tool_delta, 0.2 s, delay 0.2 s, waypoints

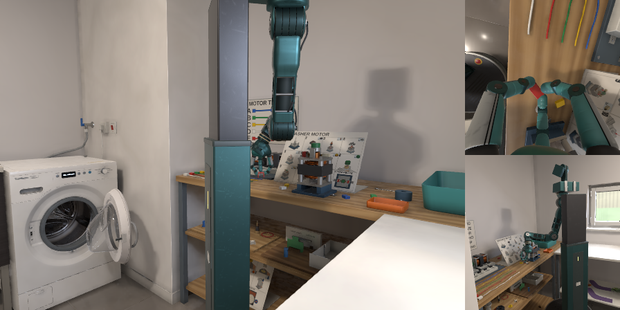R 135 216 1371, 3 93 37, 87 -21 45, 18, tips 0 -24 152, 5 3 146, -20 11 152. Base. Camera 296, 0 10 99, 100 0 0

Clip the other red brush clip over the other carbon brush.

R501534469488501512485t500511495i501500500m514492493 B500500500
